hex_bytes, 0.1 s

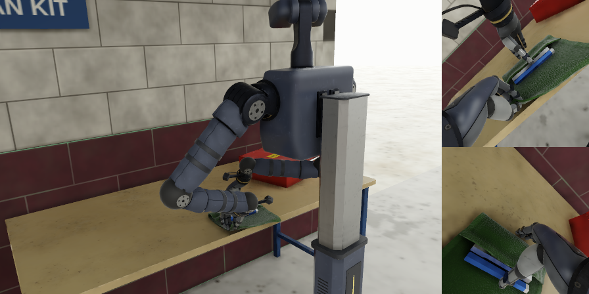R 37 658 1458, 7 99 -10, -54 12 83, 96, tips 15 -12 123, 21 106 124, 4 106 126, -13 107 122, -28 101 104. L 25 672 1294, -10 97 21, 39 23 -89, 0, tips 17 -45 123, 24 -56 126, 4 -54 124, -12 -50 122, -28 -51 109. Base. Camera 697, -1 25 97, 100 4 0

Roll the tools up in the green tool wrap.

7FC7E2822800800800000800800800800800800800800800800800800800800800800800800800800800FF1800800800800800800800800800800800800800800800800800800
